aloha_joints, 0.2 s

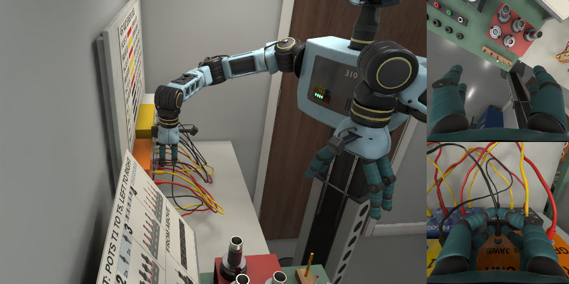R joints 61 50 -64 88 70 -91 -27, 523 -287 1070, 2 -2 -100, 50 87 0, 0, tips 19 -9 130, 19 6 129, -19 12 131, -19 -12 131. L joints 91 54 -65 97 -86 116 -46, 471 271 1305, 0 0 -100, 0 -100 0, 112, tips 19 66 131, 19 -66 131, -19 -66 131, -19 66 131. Torso joints 889. Base. Camera 952 484 1646, -54 -68 -49, -80 60 5
[1.594, 0.934, -1.136, 1.689, -1.498, 2.018, -0.797, 1.00, 0.019, 0.066, 0.131, 0.019, -0.066, 0.131, -0.019, -0.066, 0.131, -0.019, 0.066, 0.131, 1.057, 0.872, -1.120, 1.535, 1.222, -1.588, -0.468, 0.00, 0.019, -0.009, 0.130, 0.019, 0.006, 0.129, -0.019, 0.012, 0.131, -0.019, -0.012, 0.131, 0.889, 0.000, 0.000, 0.000]

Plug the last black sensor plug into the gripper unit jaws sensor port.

[1.594, 0.932, -1.137, 1.686, -1.499, 2.018, -0.797, 1.00, 0.019, 0.066, 0.131, 0.019, -0.066, 0.131, -0.019, -0.066, 0.131, -0.019, 0.066, 0.131, 1.060, 0.867, -1.120, 1.516, 1.221, -1.586, -0.480, 0.00, 0.019, 0.005, 0.123, 0.019, -0.014, 0.118, -0.019, -0.013, 0.118, -0.019, 0.013, 0.118, 0.889, 0.000, 0.000, 0.000]
